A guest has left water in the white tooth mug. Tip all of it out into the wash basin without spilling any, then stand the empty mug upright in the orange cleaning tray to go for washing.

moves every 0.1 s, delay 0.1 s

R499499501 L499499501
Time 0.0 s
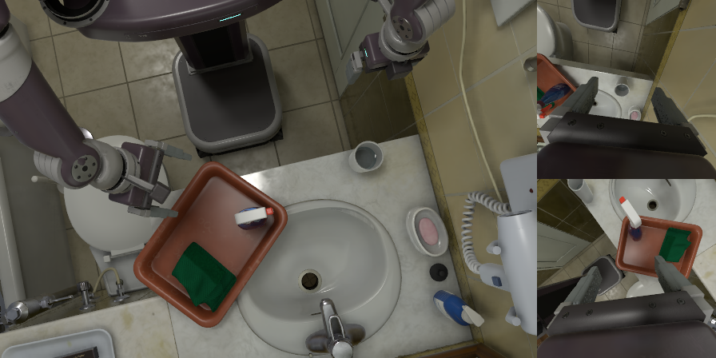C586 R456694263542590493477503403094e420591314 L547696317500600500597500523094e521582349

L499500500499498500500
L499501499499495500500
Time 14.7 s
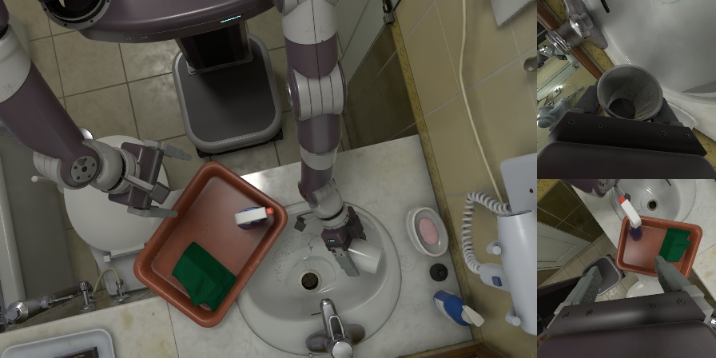C586 R456694263542590493477503403094e420591314 L550753222547550427544558568073e516666300

hold
hold
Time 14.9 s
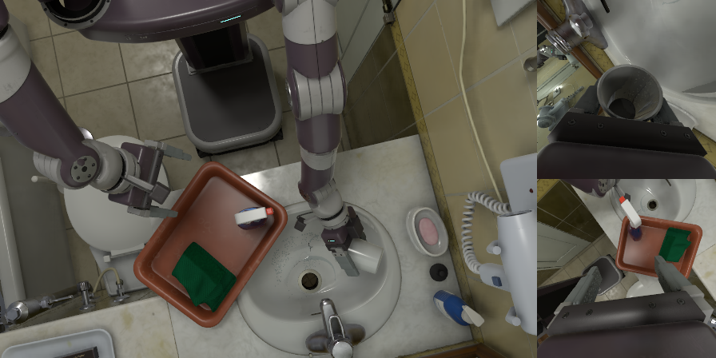C586 R456694263542590493477503403094e420591314 L550753222547550427544558568073e516666300

hold
hold
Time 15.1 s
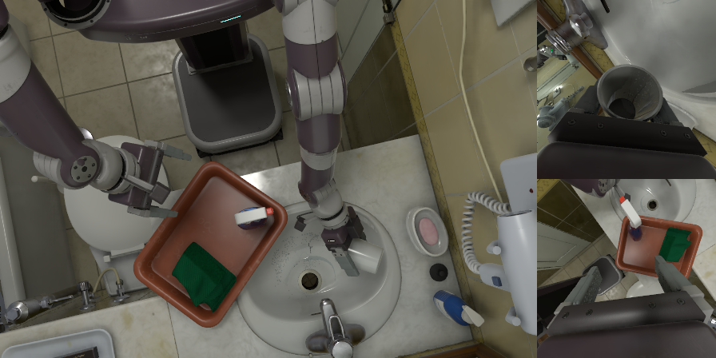C586 R456694263542590493477503403094e420591314 L550753222547550427544558568073e516666300

hold
R497499500500501500500 L499498501498498502500
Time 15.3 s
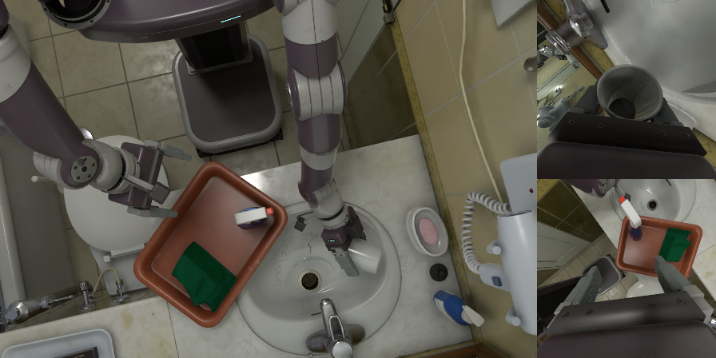C586 R456694263542590493477503403094e420591314 L550753222547550427544558568073e516666300

R492499497500503500500 L500498501496496506500
R485499494500505500500 L500498501492492512500
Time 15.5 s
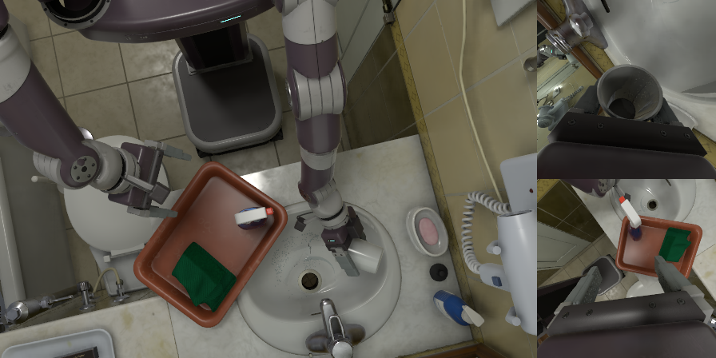C586 R456694263542590493477503403094e420591314 L550753222548549427542559568073e516666300

R479500491500507500500 L500497501488488518500
R472500489500509500500 L499497501484484524500
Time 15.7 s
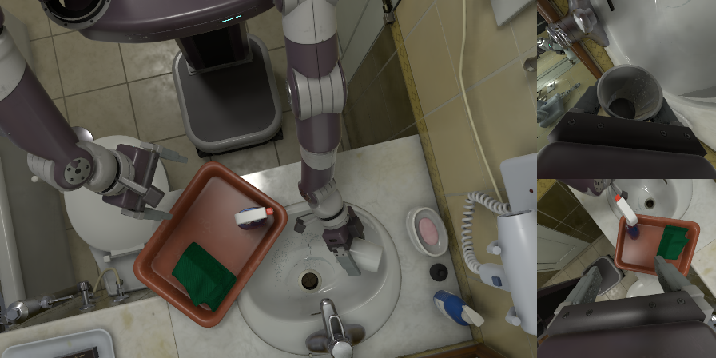C586 R453694262542590491473503404094e418591314 L550753222547550427534566567073e516666300

R468499489500510500500 L499496501482481527500
R467499490499510500500 L499495501481480528500
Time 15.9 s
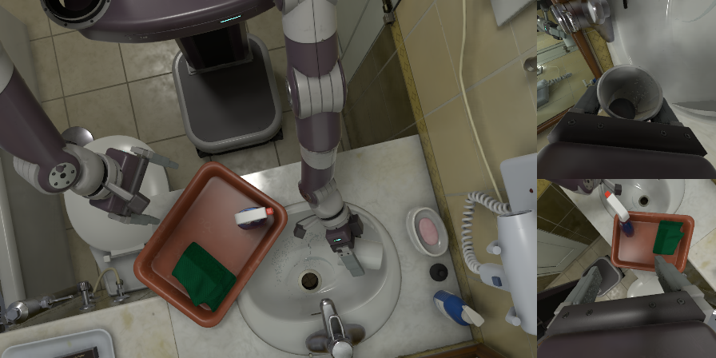C586 R447694259542590489467503406094e416591313 L550753222547550427514577562073e516666301

R466499491499510501500 L499494501481480529500
R466500492500511501500 L500492501480480529500
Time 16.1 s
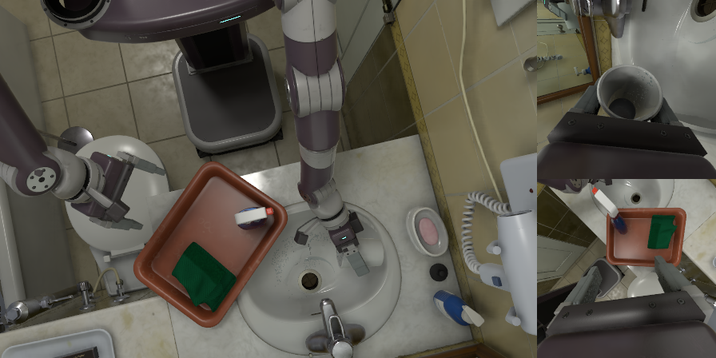C586 R441694257541590486461503408094e413591313 L550752222548550428489585552073e516665302

R466499493500511501500 L500489499480481529500
R466499494500510501500 L497482495481481529500
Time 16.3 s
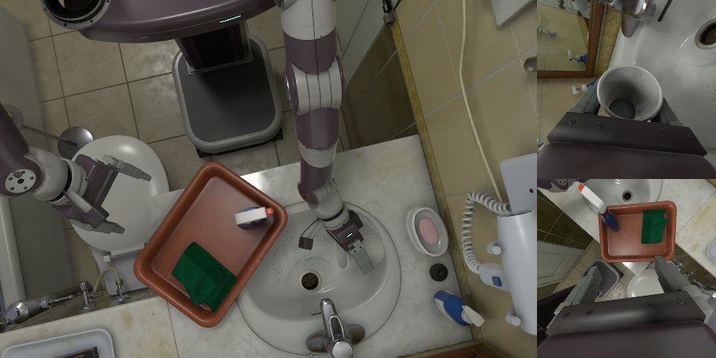C586 R434694255540590482454503411094e411591313 L550751222548550428464586536073e515665302

R465499496500510501500 L493471490481480529500
R465500497500511500500 L485459483482482528500
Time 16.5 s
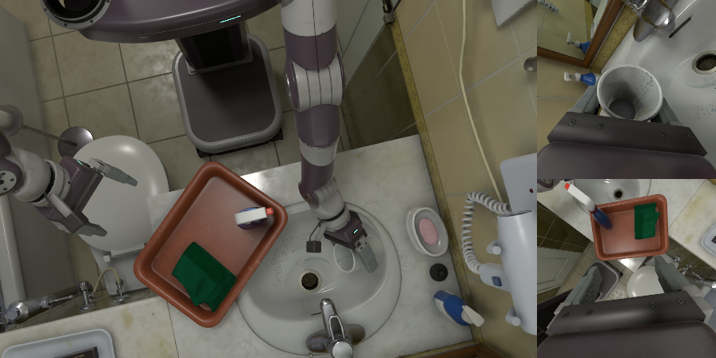C586 R427694254538590480447503415094e408591313 L550748221547550427442580518073e515663303

R464500498500511500500 L476452477482484526500
R464499500500510501500 L466453475484486525500
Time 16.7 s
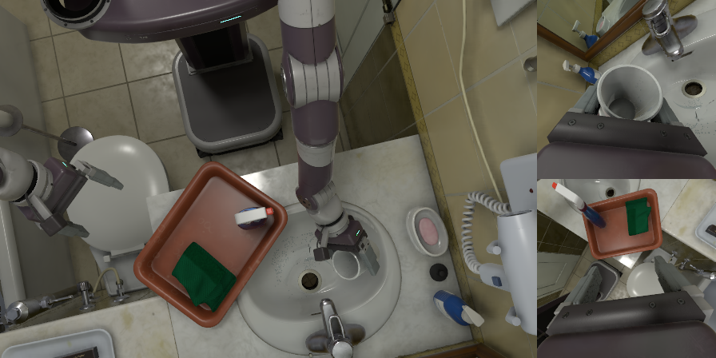C586 R419694253537590477441503420094e405591314 L547740218546550427426567499073e513657303

R465499501500510501500 L457458475485488524500
R469499502500510501500 L450464477487490522500
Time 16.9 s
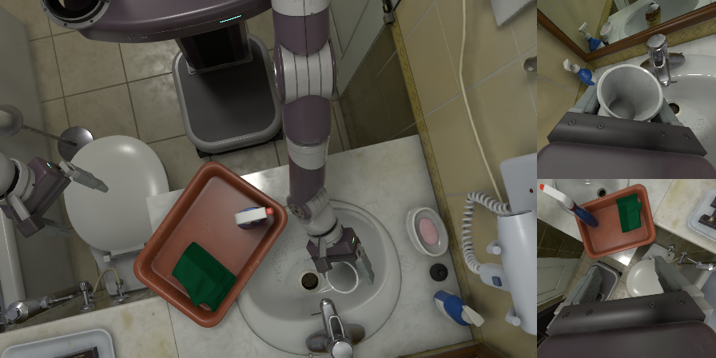C586 R412694252535590474435504424094e403591314 L540730212545550426416551483073e510651303

R473499502499508501500 L445470479488491520500
R481499502499506501500 L442478483490493518500
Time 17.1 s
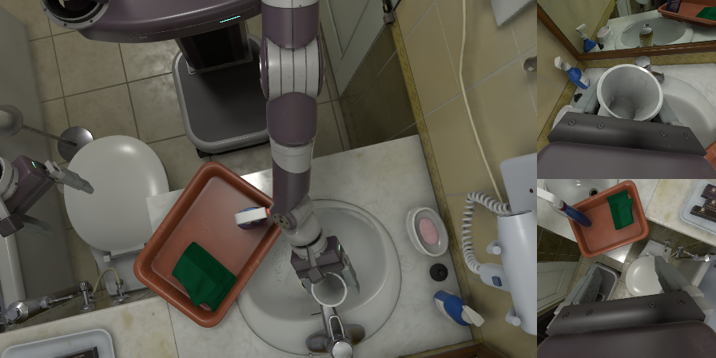C586 R405694253533590472430504429094e400591315 L530723207543550425410534472073e504647302

R488499502500504501500 L439483486491494516500
R495500502 L437489489493496513500
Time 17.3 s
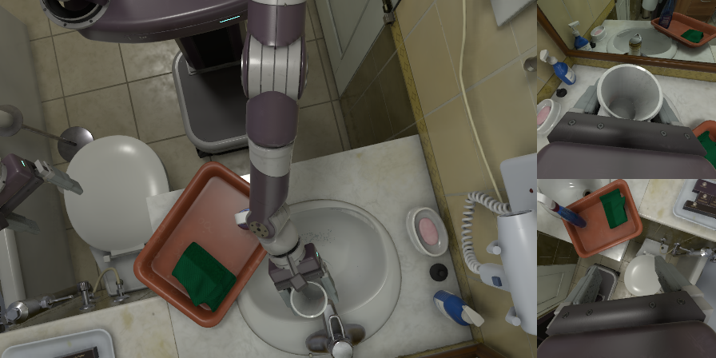C586 R401694253531590470427503432094e399591315 L518718203541550423409520464073e498645301

L436493492495499510500
R500499502500500500500 L436498497497501507500
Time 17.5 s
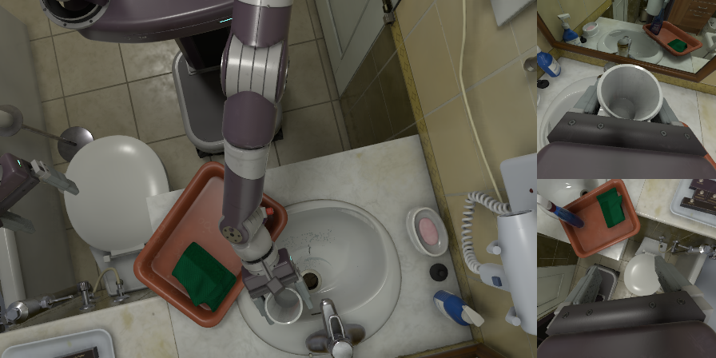C586 R399694253530590470425503433094e398591315 L504716201539550422409508460073e491645300

L437503503498503504500
L439510510499504502500
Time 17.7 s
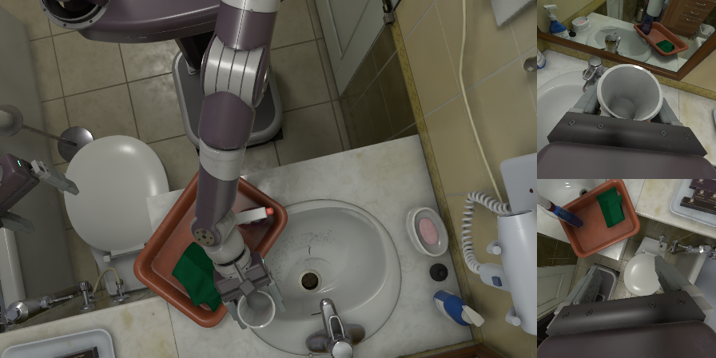C586 R399694253530590470425503433094e398591315 L491716200536550421408502460073e485647300

L442515517500505501500
L448522526500505500500
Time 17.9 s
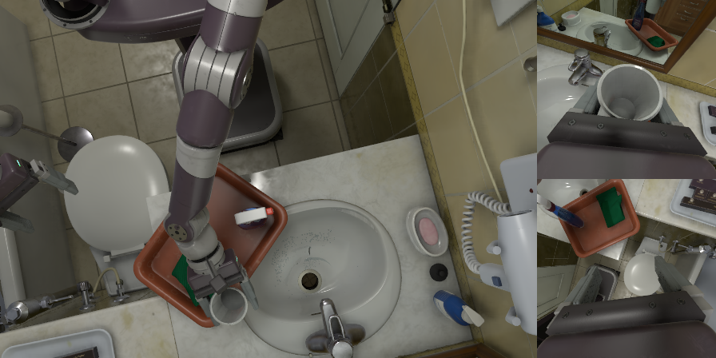C586 R399694253531590470425503434094e398591315 L478718201533550420407501462073e478649301

L455528534500505500500
L466534540
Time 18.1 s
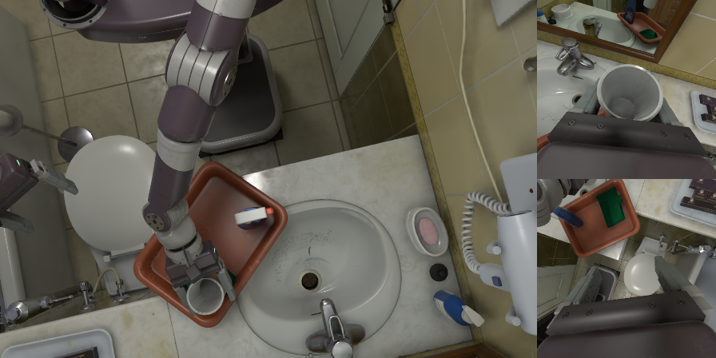C586 R399694253531590470425503433094e398591315 L466722206530550419406501465073e472652304

L475537543500502500500
L483541545
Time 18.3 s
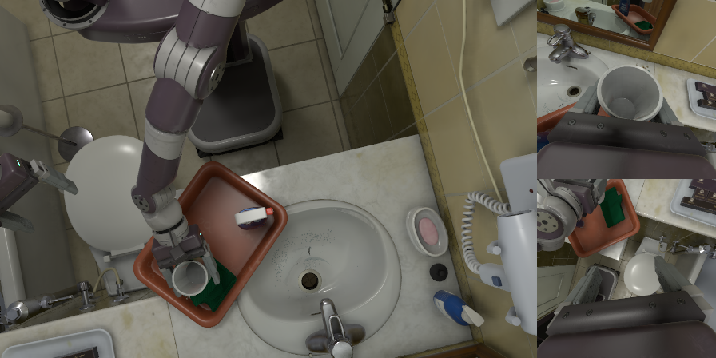C586 R399694253531590470425503433094e398591315 L458729214528550418405501468073e468655308

L489542544500501500500
L495543539
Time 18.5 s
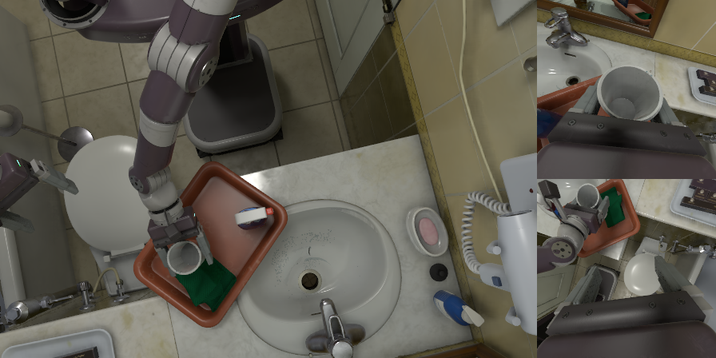C586 R399694253531590470425503433094e398591315 L454738223527550418405501469073e465660312

L499540530
L501530518
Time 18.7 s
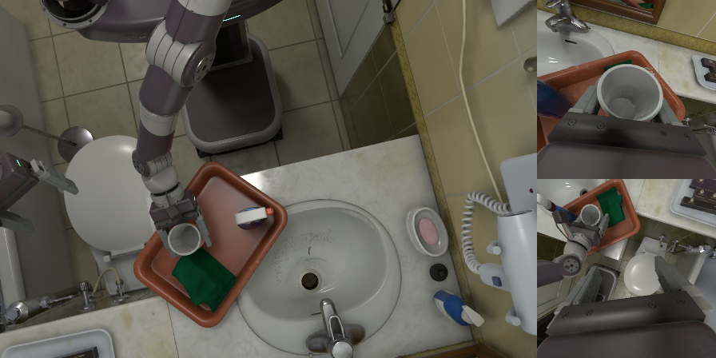C586 R399694253531590470425503433094e398591315 L453747232527550418405501469073e463665315

L501520510
L501509504
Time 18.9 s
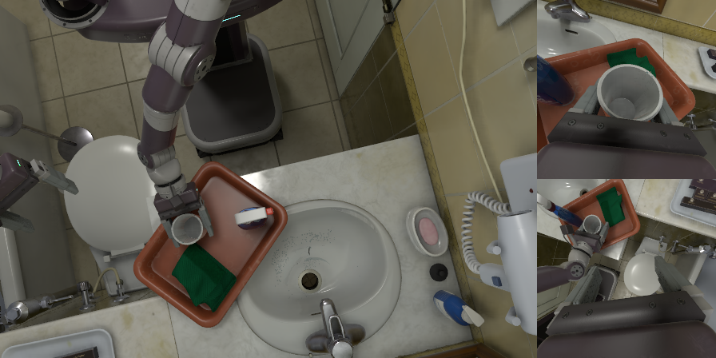C586 R399694253531590470425503433094e398591315 L453754236527550418405501469073e463671317

hold
hold
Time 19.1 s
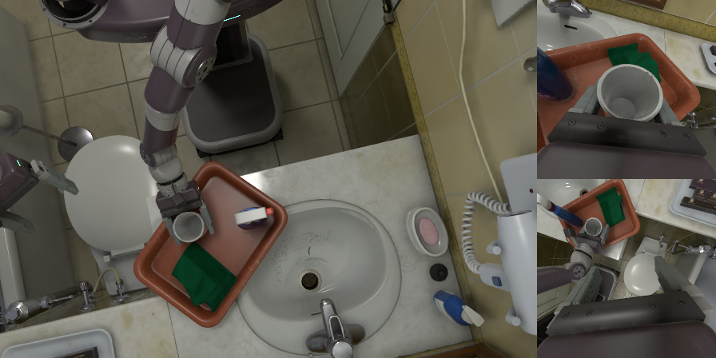C586 R399694253531590470425503433094e398591315 L453757236527550418405501469073e463673317

hold
hold
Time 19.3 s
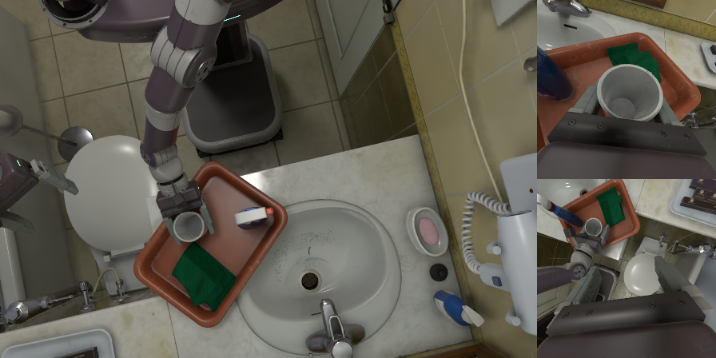C586 R399694253531590470425503433094e398591315 L453757237527550418405501469073e463673317

hold
R502498502
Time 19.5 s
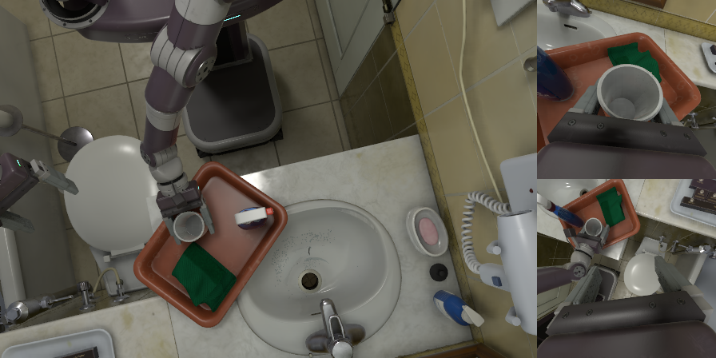C586 R399694253531590470425503433094e398591315 L453757237527550418405501469073e463673317

L501498501
hold
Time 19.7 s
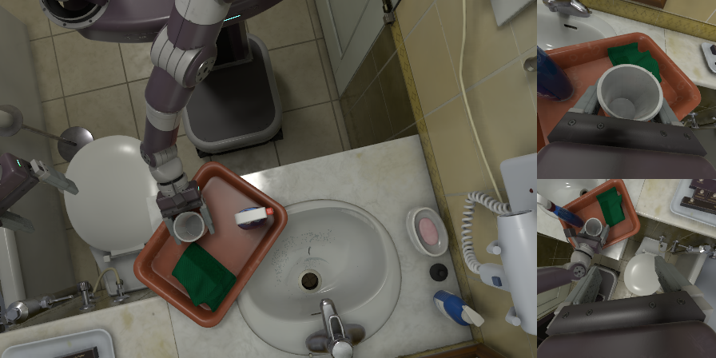C586 R399694253531590470425503433094e399591315 L453757236527550418405501469073e463673317

hold
hold
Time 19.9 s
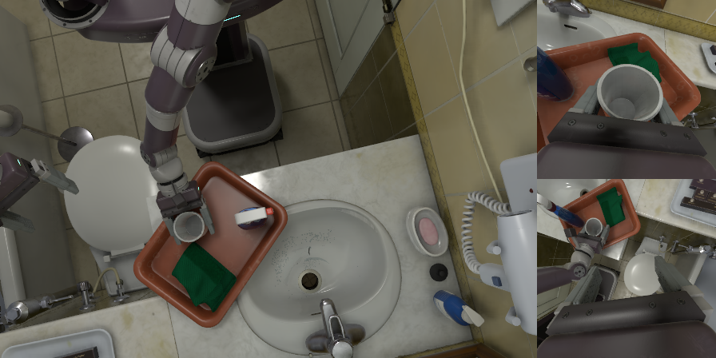C586 R399694253531590470425503433094e399590316 L453757236527550418405501469073e463673317

L501500501
L501502502499500500500
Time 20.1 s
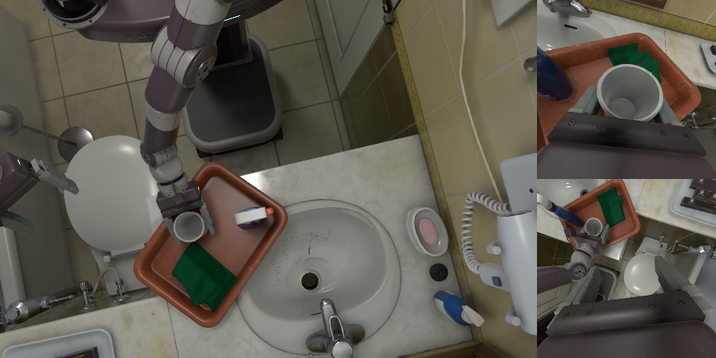C586 R399694253531590470425503433094e399590316 L453757236527550418405501469073e463673317

L500503502
L499503502498500499500
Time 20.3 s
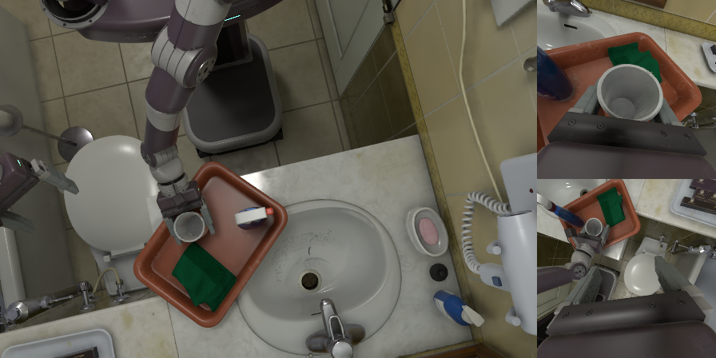C586 R399694253531590470425503433094e399591316 L454757237527550418405501469073e463673317

L500503501498499498500
L500503501
